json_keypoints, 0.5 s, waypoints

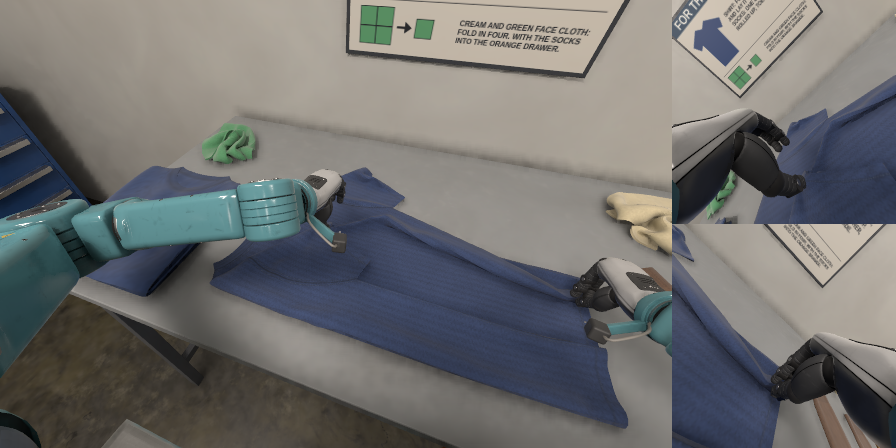R 559 -283 858, 29 0 -96, 96 0 29, 0, tips 13 37 125, 22 49 125, 2 51 126. L 547 175 919, 35 0 -94, -94 0 -35, 50, tips 15 -14 124, 21 -79 125, 4 -79 125. Base. Head 20 46. Camera 170 28 1299, 66 24 -72, 34 -94 0
{"right": {"points": [523.4, -283.0, 972.4, 549.2, -282.9, 854.8, 568.3, -282.9, 860.7], "thumb": [13.0, 37.1, 125.3], "index": [21.7, 49.4, 125.4], "middle": [2.2, 51.5, 125.8]}, "left": {"points": [505.3, 174.8, 1031.0, 514.5, 174.8, 906.4, 579.8, 174.8, 930.7], "thumb": [15.1, -14.3, 124.1], "index": [21.3, -79.1, 125.4], "middle": [4.2, -79.1, 125.0]}, "base": [0.0, 0.0, 0.000], "head": [0.350, 0.798]}

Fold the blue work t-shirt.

{"right": {"points": [536.4, -281.9, 975.3, 550.9, -282.2, 855.8, 570.5, -282.2, 859.8], "thumb": [20.8, 80.1, 101.3], "index": [17.4, 22.8, 110.4], "middle": [5.5, 37.1, 116.8]}, "left": {"points": [599.1, 170.3, 1036.1, 588.5, 170.6, 911.5, 657.9, 170.6, 925.6], "thumb": [15.1, -13.4, 124.1], "index": [22.2, -79.2, 125.6], "middle": [4.3, -79.9, 125.9]}, "base": [0.2, 0.0, 0.000], "head": [0.352, 0.797]}
